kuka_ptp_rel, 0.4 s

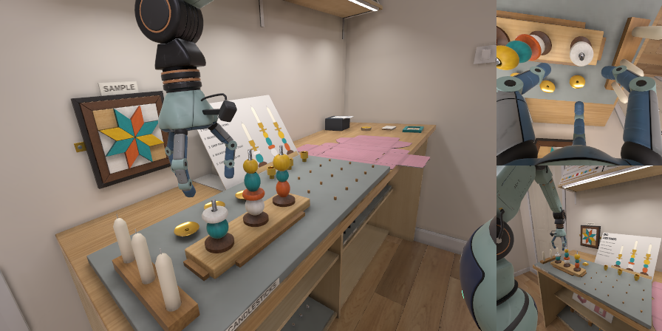R joints -24 26 102 -4 46 -40, 440 198 962, -1 0 -100, 40 92 0, 83, tips 0 -56 147, 40 23 146, -40 23 146. Torso joints 287. Base. Camera 87 421 1109, 68 -67 -31, -72 -69 -9

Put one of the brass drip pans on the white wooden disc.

PTP_REL {A1 1.01, A2 3.80, A3 -3.64, A4 0.29, A5 -0.40, A6 -6.04}
GRIP(57.4)
SET_thumb({thumb_x 0.0, thumb_y 13.6, thumb_z -6.0})
SET_index({index_x -6.4, index_y -3.0, index_z -8.6})
SET_middle({middle_x 6.3, middle_y -3.6, middle_z -8.6})
